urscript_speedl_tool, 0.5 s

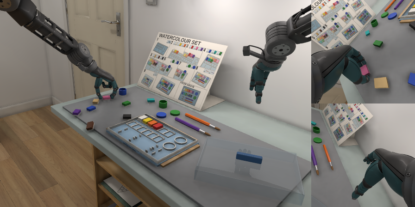R 338 328 840, 0 100 -1, 19 1 98, 96, tips 15 -12 123, 21 106 124, 4 106 125, -13 107 122. L -211 480 1153, 0 100 0, -94 0 -33, 36, tips 15 -21 124, 24 -73 126, 6 -72 125, -10 -40 66. Base. Camera 507, 1 41 91, 100 -3 0

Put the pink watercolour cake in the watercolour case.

speedl(in_tool([0.000, 0.000, 0.000, 0.00, 0.00, 0.00]), a=5) # right
rq_move(0) # right
set_thumb([0.000, 0.000, 0.000]) # right
set_index([0.000, 0.000, 0.000]) # right
set_middle([0.000, 0.000, 0.000]) # right
set_ring([0.000, 0.000, 0.000]) # right
speedl(in_tool([0.000, 0.000, 0.000, 0.00, 0.00, 0.00]), a=5) # left
rq_move(220) # left
set_thumb([0.002, -0.024, -0.005]) # left
set_index([-0.001, 0.016, -0.003]) # left
set_middle([0.000, 0.013, -0.003]) # left
set_ring([0.000, 0.000, -0.006]) # left
set_base([0.000, 0.000, 0.000])
